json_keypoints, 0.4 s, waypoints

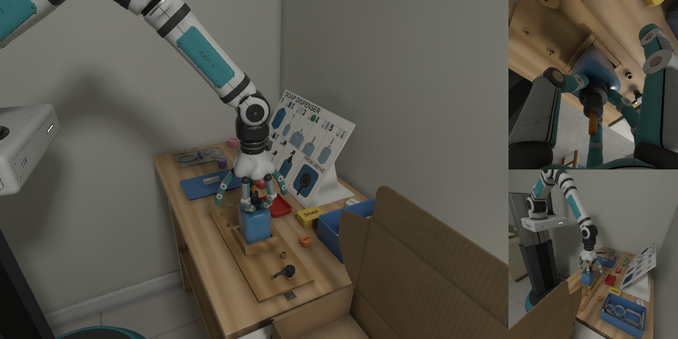R 634 -33 143, 0 0 -100, -3 -100 0, 34, tips 0 -24 146, 89 -29 145, 19 17 145, -9 24 146, -89 -29 146. Camera 473 -716 633, 20 85 -49, 97 -24 -2
{"arm": {"points": [634.2, -32.5, 262.9, 634.8, -5.7, 142.9, 633.2, -59.9, 143.0], "thumb": [0.0, -24.4, 145.5], "index": [88.8, -28.8, 145.1], "middle": [19.1, 16.5, 145.2], "ring": [-9.2, 23.8, 145.7], "little": [-88.5, -28.6, 145.6]}}

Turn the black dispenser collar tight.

{"arm": {"points": [633.3, -33.0, 264.1, 633.9, -13.6, 144.1, 632.2, -53.2, 144.2], "thumb": [0.5, -9.5, 137.6], "index": [88.8, -29.2, 145.0], "middle": [4.4, 10.4, 138.9], "ring": [-6.9, 7.3, 138.7], "little": [-88.2, -28.4, 145.8]}}
